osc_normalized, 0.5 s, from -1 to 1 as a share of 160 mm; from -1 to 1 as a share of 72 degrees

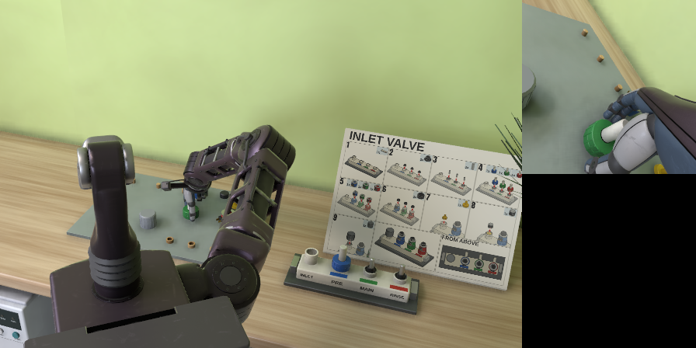R 631 -260 28, 0 0 -100, 99 -16 0, 52, tips 13 7 105, 20 71 105, 5 72 105, -8 34 55, -18 32 50. Base. Camera -581 62 877, 79 -33 -51, -36 -93 5

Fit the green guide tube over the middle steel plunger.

[0.000, 0.000, 0.000, 0.001, 0.001, -0.007, -0.03, 0.004, 0.035, -0.001, 0.000, -0.044, 0.000, 0.001, -0.048, 0.000, 0.000, 0.000, 0.000, 0.000, 0.000, 0.000, 0.000, 0.000, 0.000]
